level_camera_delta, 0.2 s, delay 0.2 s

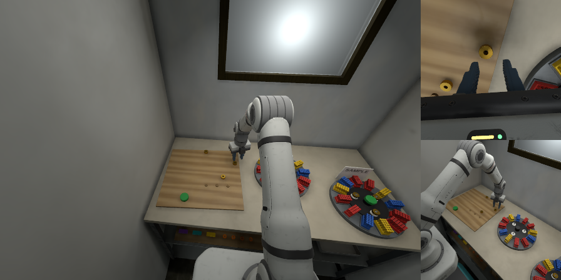R 161 728 642, 0 100 0, 96 0 27, 37. Base. Camera 807, 0 67 74, 100 0 0

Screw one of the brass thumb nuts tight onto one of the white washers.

R489510505500500500500
